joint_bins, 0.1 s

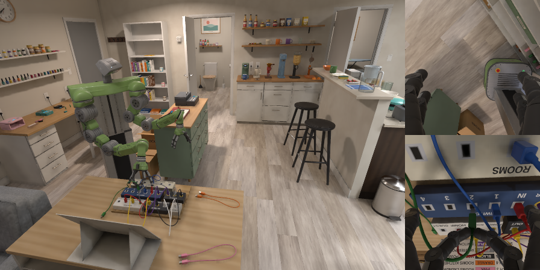R joints -28 4 44 63 18 -129 24, 564 -68 877, 31 -35 -88, 74 67 -1, 126, tips 18 -84 142, 18 82 143, -18 8 143, -18 -10 145. L joints 34 -40 96 62 72 -162 129, 363 386 941, 0 0 -100, 0 -100 0, 126, tips 18 74 147, 18 -74 147, -18 -74 147, -18 74 147. Torso joints 690. Base. Camera 1777 -420 1775, -73 53 -43, 60 80 -4

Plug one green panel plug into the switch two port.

130 128 129 127 134 126 126 254 128 128 128 128 128 128 128 128 128 128 128 128 128 128 128 128 128 128 128 255 128 128 128 128 128 128 128 128 128 128 128 128 128 128 128 128
